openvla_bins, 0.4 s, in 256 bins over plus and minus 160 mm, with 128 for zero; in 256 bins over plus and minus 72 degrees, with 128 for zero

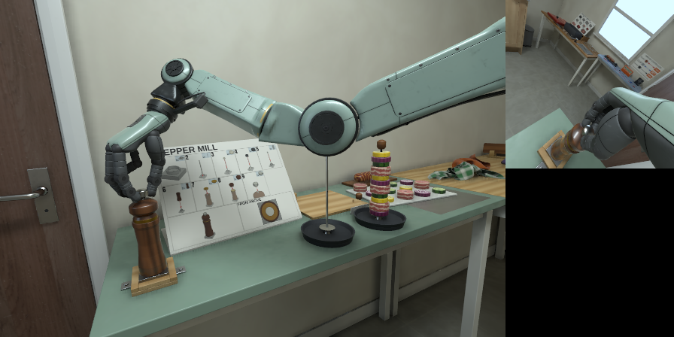R -228 46 504, 6 98 18, -75 16 -64, 13, tips 18 39 148, 31 72 150, 8 71 149, -14 51 68. Base. Camera 325, -6 -98 -19

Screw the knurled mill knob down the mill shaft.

128 128 128 132 180 138 0 128 128 128 128 128 128 128 128 128 128 128 128 128 128 128
